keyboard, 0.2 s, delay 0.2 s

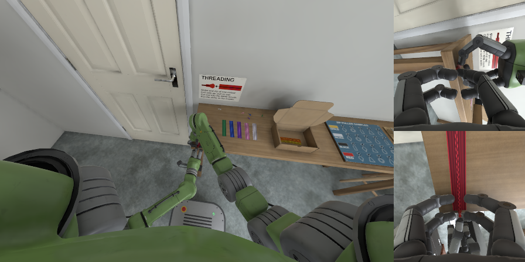R 10 748 389, 1 100 4, 98 0 -18, 15, tips 18 -15 131, 18 16 130, -18 15 131, -18 -15 131. L 2 739 348, 18 26 95, 21 -95 22, 0, tips 0 0 146, 18 -11 108, -18 -11 109, -18 12 109. Base. Camera 753, 0 84 55, 100 0 0

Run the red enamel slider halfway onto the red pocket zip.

R> f6 w1 x1 L> w2
